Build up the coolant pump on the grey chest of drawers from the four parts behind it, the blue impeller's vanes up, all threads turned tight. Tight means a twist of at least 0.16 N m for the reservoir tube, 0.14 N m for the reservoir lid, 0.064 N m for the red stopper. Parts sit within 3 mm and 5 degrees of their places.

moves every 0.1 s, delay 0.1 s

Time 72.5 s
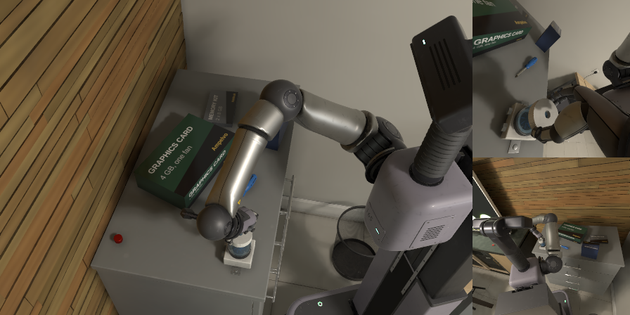C550 R502733389499600500573500569051t513507604i520571606m505571605r492536547e524662427

R500501499499578500500t501510500e493522552
R500501499499578500500m500495499e495529565
R500501499499579499500e502530572
R500501499499579499500t500513499i500493499m500493499e511522570
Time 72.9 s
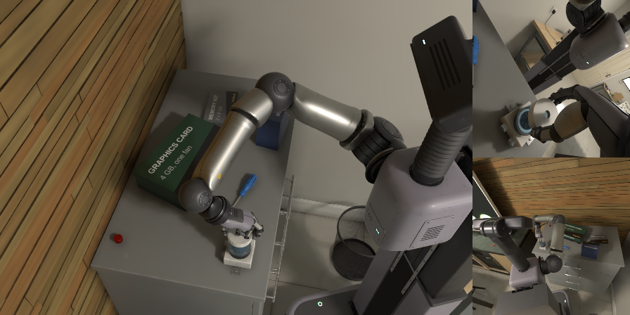C550 R503733389499600501600501494051t514507605i520571606m505571605r492536547e521668440

R500500499498579500500t501517498i499491499m500491499
R500500499498579500500
R500500499498578500500t501515498
R499501498498578500500t501513499i499493500m500493500
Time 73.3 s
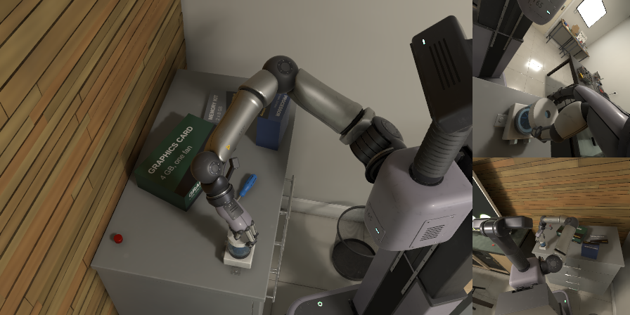C550 R503733389499600501562502421050t513508604i520571605m505571605r492536547e526672461

R500501497498578500500t501510500i499494500m500494500
R500501497498574500500t501509500m500495500e541439492
R500501497498568500500t500509500m500494500
R500500498498558500500t500514499i500493500m500493499
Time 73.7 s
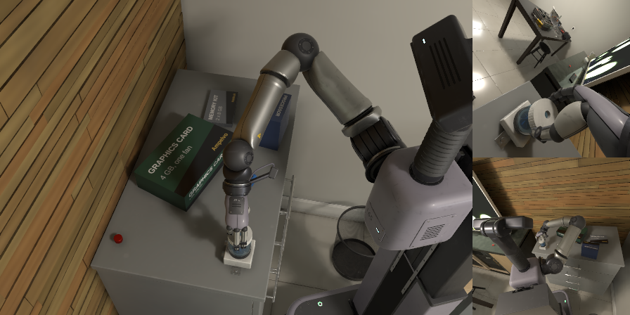C550 R503734388500600501486501401051t513506605i520570605m505571605r492536547e538662469

R499500500499547501500t503518498i500493500m500493499
R498500501499534501500t505519498m500493499
R497500502499521501500t507517498
Rt508514499i498496499m499494499
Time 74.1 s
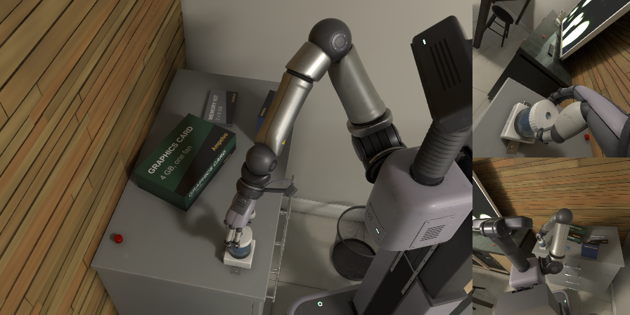C550 R503733388500600500442500419049t509508604i521569606m506570605r492536547e549640451

Rt508511500i498496500m499495500
Rt507507500i498497500m499496500
Rt505506500i498497500m499497500r500500501
Rt504507500m499495500
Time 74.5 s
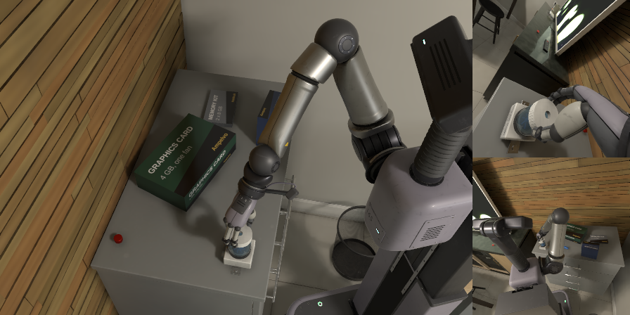C550 R503733388500600500437500422051t513508605i521570606m506571605r492536547e552638446

Rt502504500i499498500m500498500
R498499500t499500500i501500500m501500500r500500499
R498494500500500500500t500499500i500502500m500502500r500500499
R499485500500497500500t500497500i500503500m500503500
R500478499500485500500t500507500i498496500m499496500r500498508
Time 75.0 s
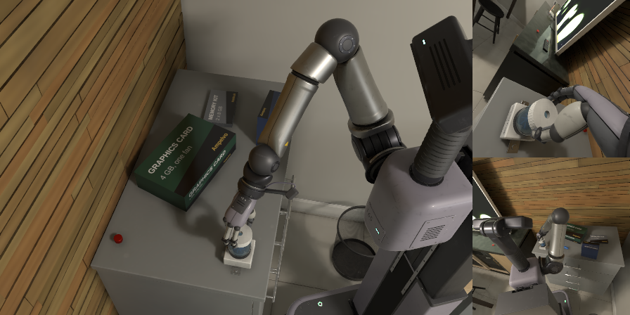C550 R503733388500600500437500422054t513506605i521572606m506573605r492536547e552637446

R501476498500466500500t500514499i498492499m499492499r500498506e481540563
R501479500500449500500t501520498i499490499m499490499r500500502
R499483503500437501500t500502500i500496500m500496500r500500503e455579560
R497487506499431501500t499498501i501497501m500496501
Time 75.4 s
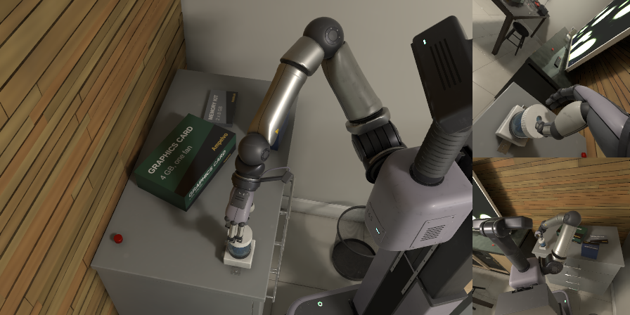C550 R504726388501600501469501405031t513521604i519564605m505565604r492535552e548646461

R497491506499428501500t500501500i500498500m500499500
R500493505499426500500t500499500m500498500
R502495503499424499500t500499500
R503497503499424499500
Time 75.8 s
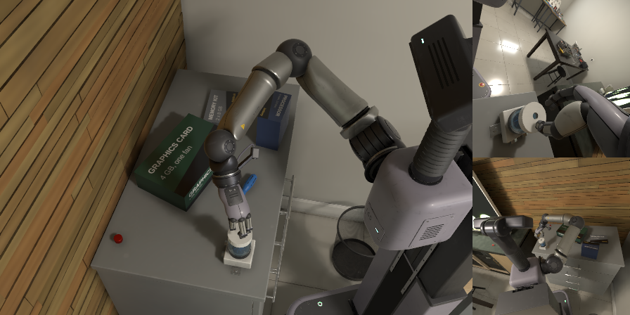C550 R502723390499600501544501410031t513518604i520561605m505563605r492534555e535665468

R502498503499424499500
R502499503500424499500
R502499502500424499500
R503499502501425499500
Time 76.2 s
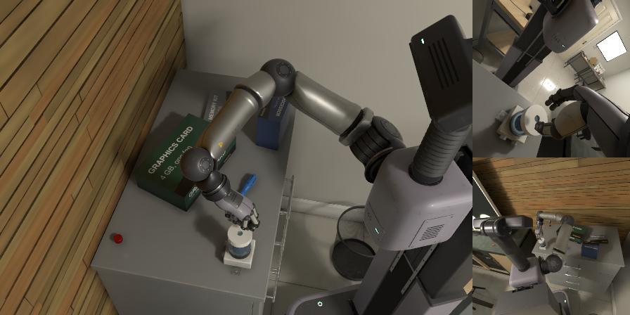C550 R503723391499600500596501471032t513517604i520561605m505562605r492534555e525669454

R503499502501425499500
R502498503501425500500e499488463
R500498502500425500500e509473465
R495498503501425500500e519460466
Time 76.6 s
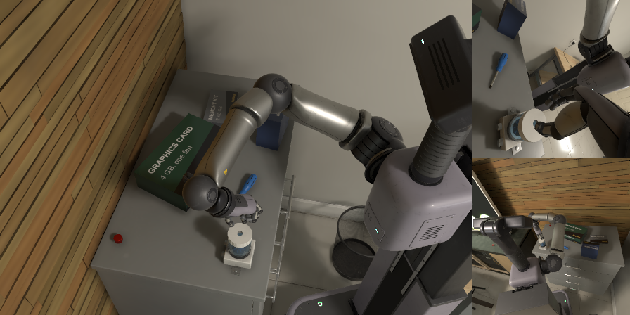C550 R503723392499600499587501549032t513517604i520561605m505562605r492534555e521669441

R489498503501425500500e527454469
R480498504501425500500e525461480
R467498505501425500500e518475495
R452499506501427500500
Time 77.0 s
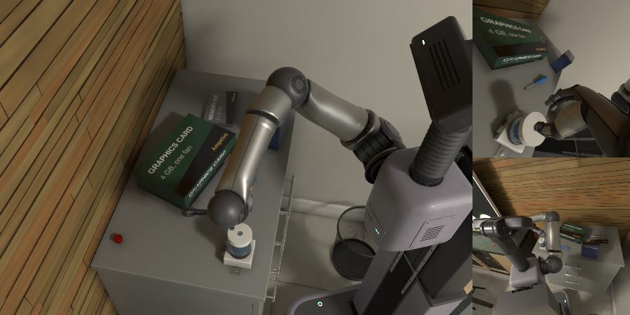C550 R499723393499600499525502597032t513517604i520561605m505562605r492534555e527657431

R436499506502431500500
R424499505502440500500
R416499504501450500500
R412500504501459501500
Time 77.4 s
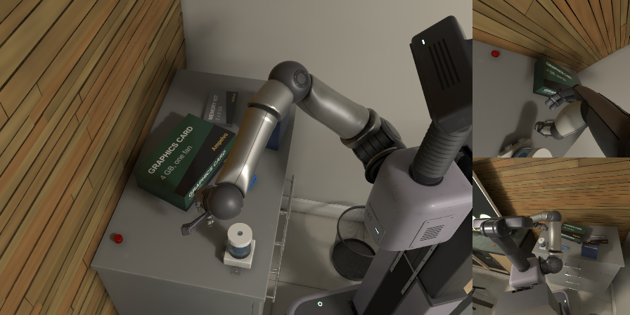C550 R479723395500600499455501589032t513517604i520561605m505562605r492534555e528655434

R410500505500465501500
R410503505500467501500
R411508505500466501500
R415519505500462501500
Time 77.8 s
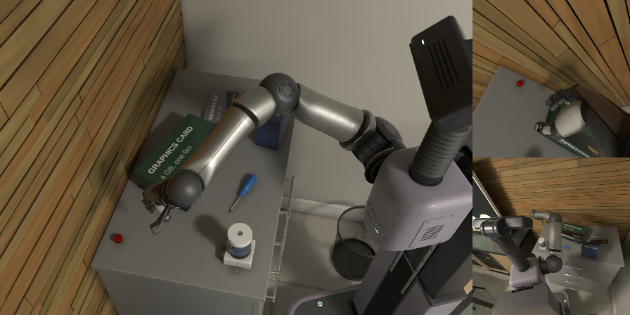C550 R451723396501600500424501565032t513517604i520561605m505562605r492534555e523663434

R422534504499457501500
R435547504499455501500
R455556505499457502500
R473555505500464502500
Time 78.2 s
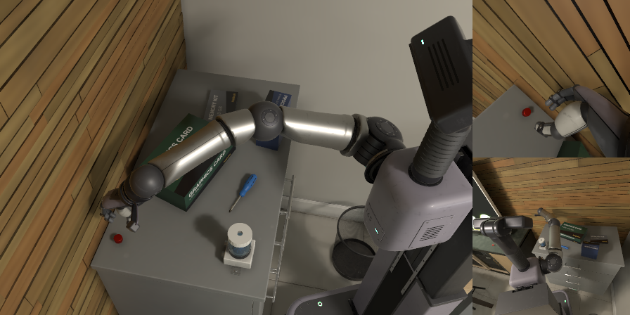C550 R428733397502600500403502525032t513517604i520561605m505562605r492534555e516679429

R487544504499475502500
R495531502499485502500
R499519500499492501500
hold
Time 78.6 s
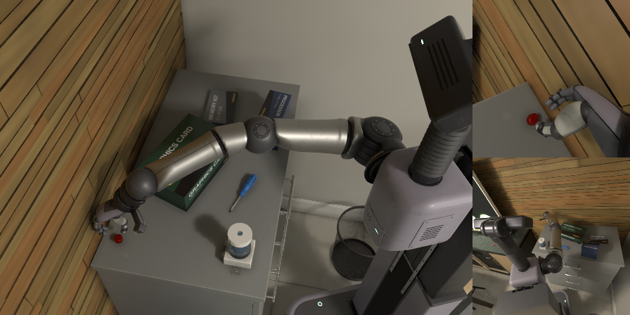C550 R423747398500600500400500497032t513517604i520561605m505562605r492534555e514691430

R501504500
hold
hold
hold
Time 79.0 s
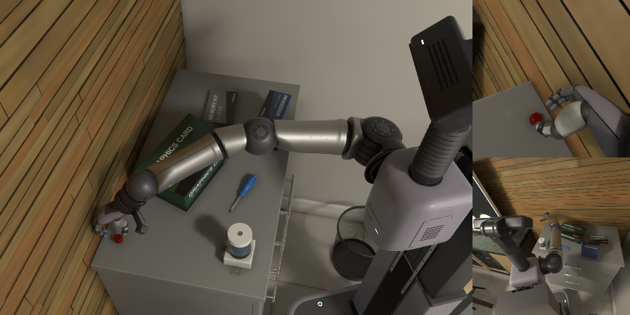C550 R423749398500600500400500495032t513517604i520561605m505562605r492534555e514693430

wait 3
R502498499
hold
R502498500
hold
R502499500
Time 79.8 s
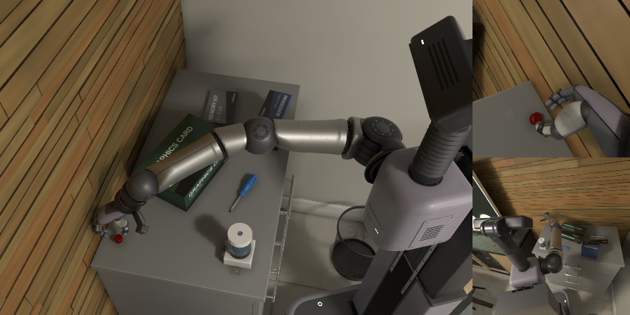C550 R423749398500600500400500495032t513517604i520561605m505562605r492534555e514693431

hold
hold
R502503500t500502500i500498500m500498500
R503507500t500505499i500499500
R503513500t500502500i500499500m500498500
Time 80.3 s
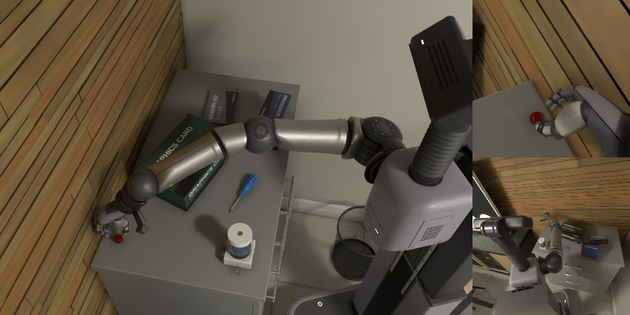C550 R423749398500600500400500495031t513518604i520560605m505561605r492534555e514693431

R503516500t500505499i500499500m500498500
R502515499t500501500i500498500m500497500
R502511499t500508500i500490500m500490500
R502507499t500504500i500498500m500498500
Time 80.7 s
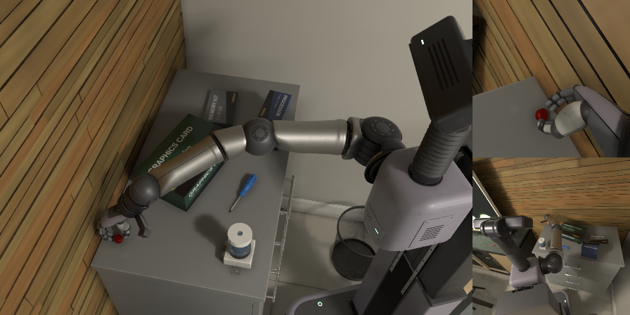C550 R424754398500600500400500495024t513522604i520559605m505558605r492534555e514695431

Rt500500501i500499500m500498500
Rt500502499i500498499m500498499
Rt501510497i500494499m500493498r500500498
Rt502517494i499491498m500491497
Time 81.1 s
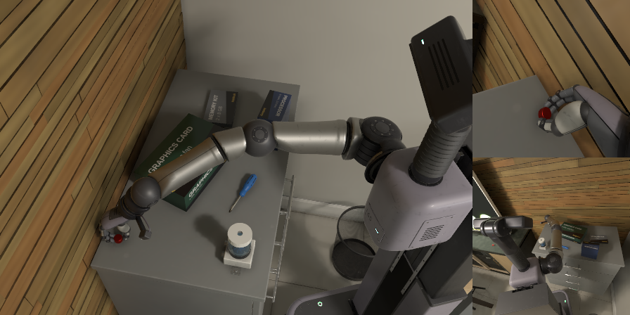C550 R424756398500600500400500495018t513524604i520555605m505554605r492534555e514696431

Rt502518494i499491498m500491497r500500498
R501498499r500500498
Rt501517494i498491497r500500498
Ri498491497m499491496r500500498
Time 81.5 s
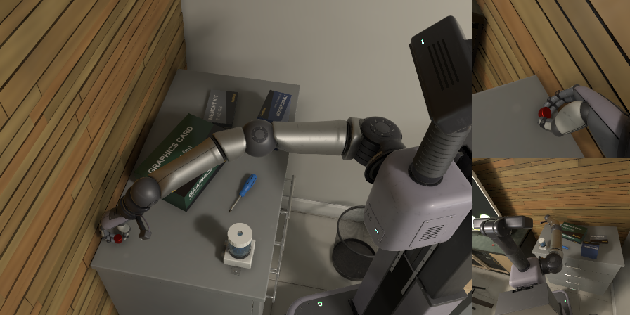C550 R424756398500600500400500495015t513526604i520553605m506553605r492534552e514696431

R501497499r500500498
R501488499
R502476499500499501500r500500498
R503456499500497501500
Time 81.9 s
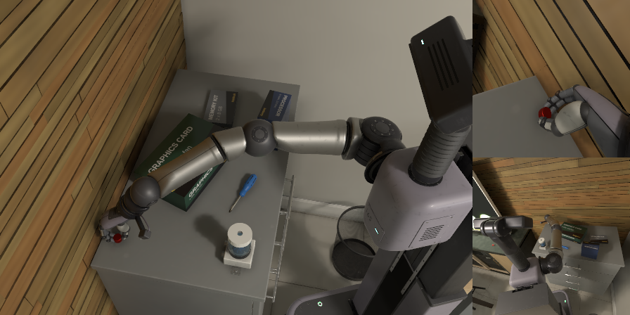C550 R423754398500600500400500495015t513526604i520553605m505553605r492534550e514695431

R506440499500495500500
R513427498500491500500r500501498
R524423497501487500500
R541430495501482500500
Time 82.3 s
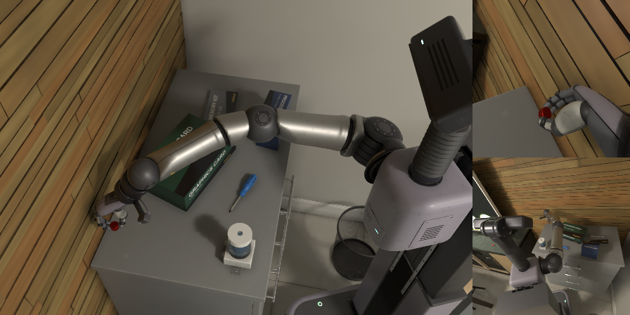C550 R425736398500600500401500489015t513526604i520553605m505553605r492535548e515687435

R557443494500478500500
R571463492500475500500
R581479491500472500500
R586491490500471500500
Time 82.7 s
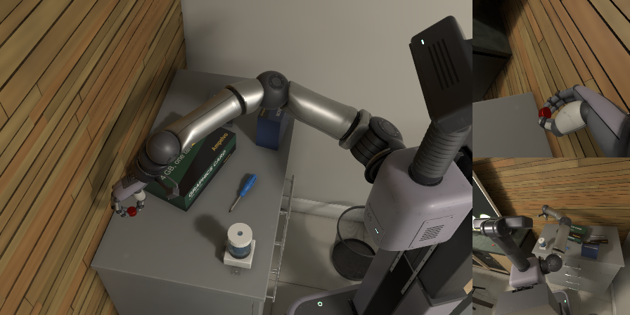C550 R442720396499600500406499466015t513526604i520553605m505553605r492535547e521675450

R589497489500471499500
R589499489500471499500
R589500489500471499500
R589502489500470499500
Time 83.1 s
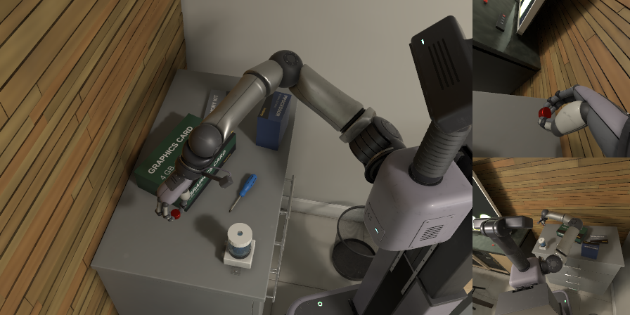C550 R469718393499600500421499439015t513526604i520553605m505553605r492535547e530672467

R587504489500470499500
R578510490500470499500
R565515492500473499500
R544519494500479499500
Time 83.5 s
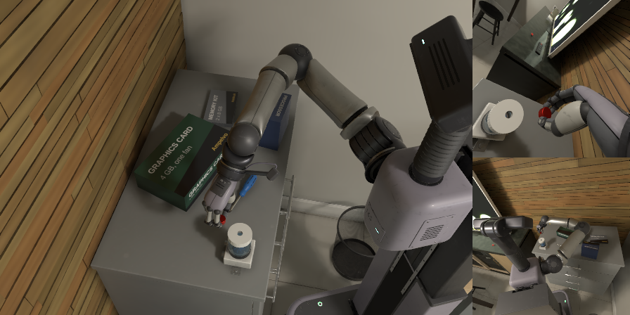C550 R494720390499600500443499418015t513526604i520553605m505553605r492535547e537675477

R525519496500486499500
R511515497500492499500
R504511498
R502506499
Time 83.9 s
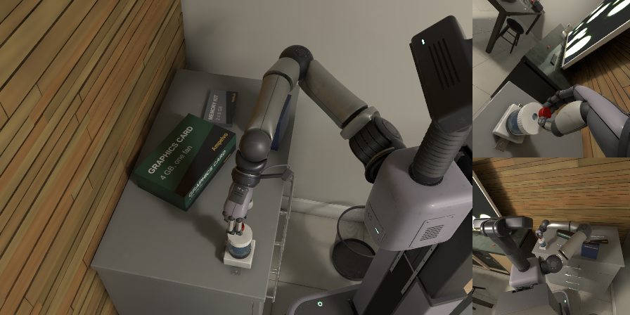C550 R502725389500600500457500410015t513526604i520553605m505553605r492535547e538678480

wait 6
R500500499
hold
hold
R500500498
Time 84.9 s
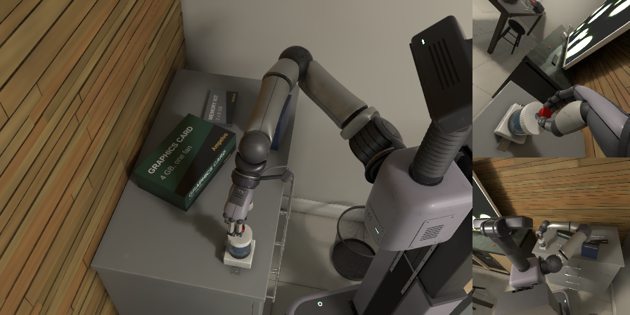C550 R503726389500600500458500409015t513526604i520553605m505553605r492535547e538679480

R500501499
R499502499
R500504499
R500505499t501516495i499490497r500501500
R501506499
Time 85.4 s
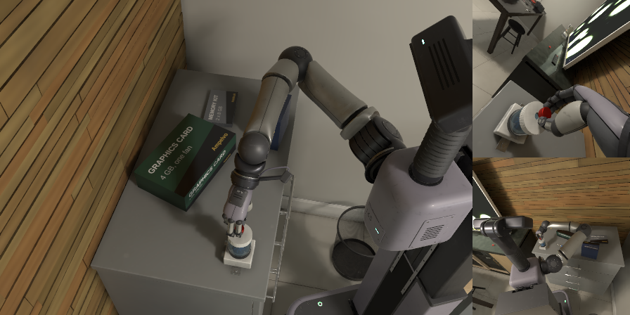C550 R502727389500600500458500409015t513526604i520553605m505553605r492535547e538679479

R501506499
R501506499
R500505499
hold
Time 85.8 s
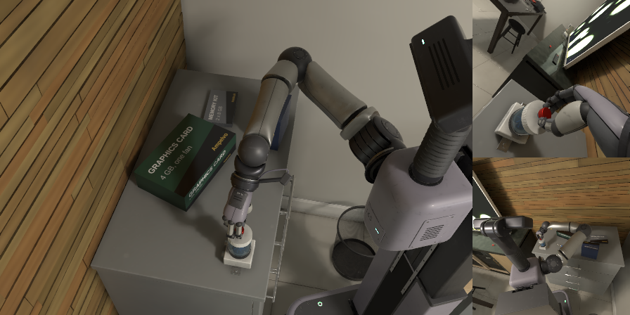C550 R502729389500600500458500409014t512525604i520552605m505552605r492536547e538679479

hold
R500502499
hold
hold
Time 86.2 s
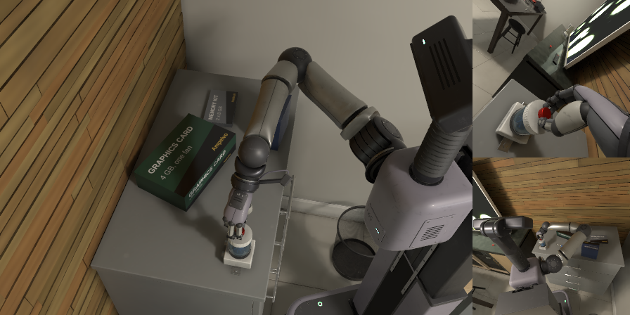C550 R502730389500600500458500409014t512525604i520552605m505552604r492536547e538679479

R500500499500511500500t503522492i498490496m500491497
R500500499500524500500t503523491i497489496m500491496
R500500499501541500500t503524491i497488496m500489496
R500500499500553500500
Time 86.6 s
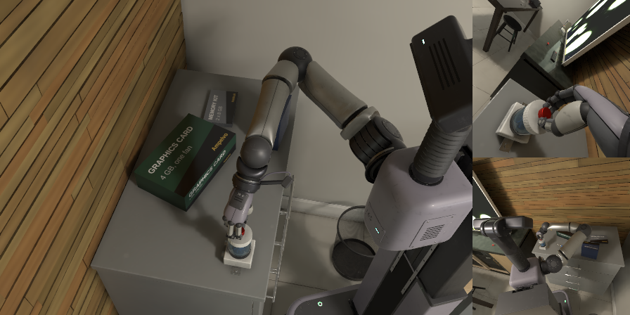C550 R502730389500600500450500414014t512525604i520552605m505552605r492536547e538679479

R500501499500564500500i498487495
R500501499499572501500
R500500499499578501500e475468441
R500500499500580502500
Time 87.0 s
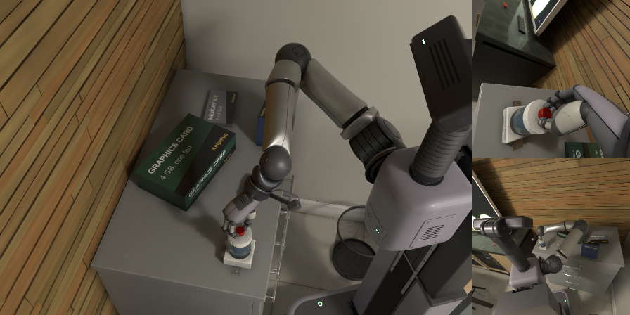C550 R503730389501600501409502459014t512525604i520552605m505552605r492536547e535671472

R500500499500581502500
R500500499501581502500
R500500498501581501500e487488432
R500501499501581501500e495487436
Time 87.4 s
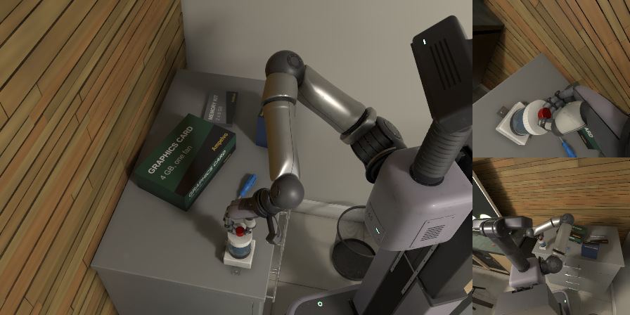C550 R503730389501600499409501542014t512525604i520552605m505551605r492536547e527662451

R500500499501581500500e500488443
R501500499501582500500t506525490i498489496m499489495e504488450
R500500498500582500500
R500500498500582500500
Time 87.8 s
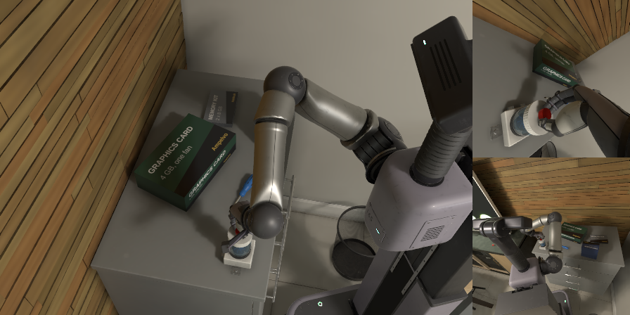C550 R503730389500600500474500596014t511525604i520551605m505551605r492536547e526659433

R500500498500581500500
R500500498500581500500
R500500499499581500500
R500500499499582500500e494510527
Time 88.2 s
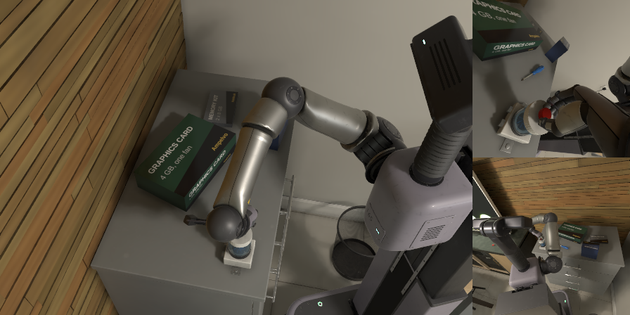C550 R503730389499600500557500582014t512525604i520552605m505552605r492536547e524661428

R499501499499582500500e493518545
R499501499499582499500e493529561
R499501499499582499500e498533571
R499500499498582499500e508528574
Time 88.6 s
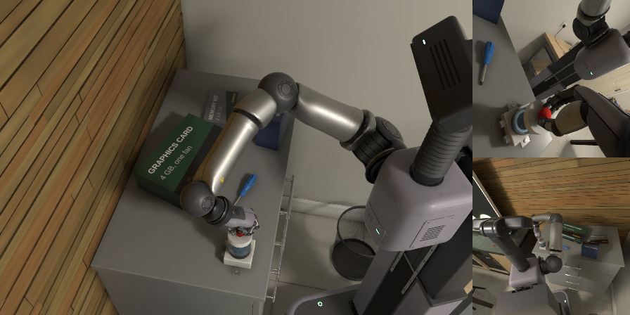C550 R503730388498600501599502510014t512526604i520552605m505552605r492536547e522665439

R499500500498582499500e518518571
R499500500498582499500
R499500499498582500500
R499500499498582500500t505523491i498487495m500488494
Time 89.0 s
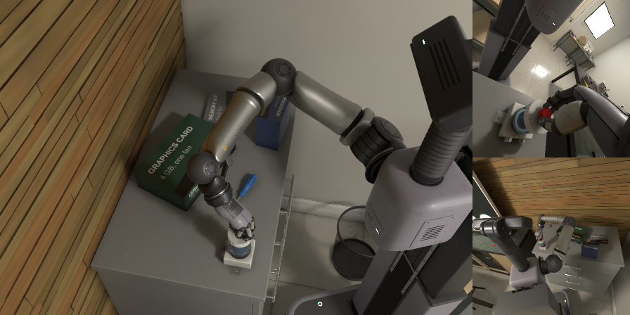C550 R502730389499600502571502430014t513526604i520552605m505552605r492536547e526672460

R500500499497580500500
R500500498497577500500e544443500
R502500497497570500500e548418463
R502500498497562500500
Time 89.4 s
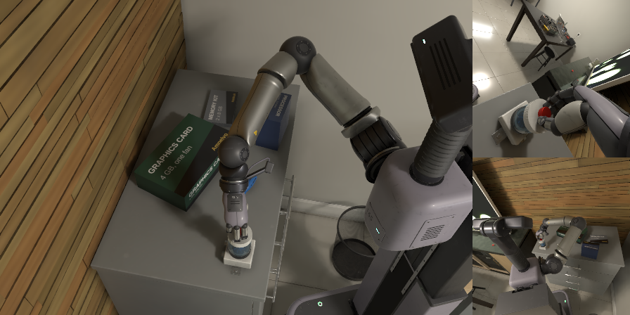C550 R502730389499600502493502400014t514525604i521552605m505552605r492536547e538663470

R501499499498548500500t502514496i498493498m500494498
R500499501499530501500t502502500i500501500m500499500
R499499501499510501500t503500500i501503500m500502500
R499500501499492501500t503499500i501504500m500503500
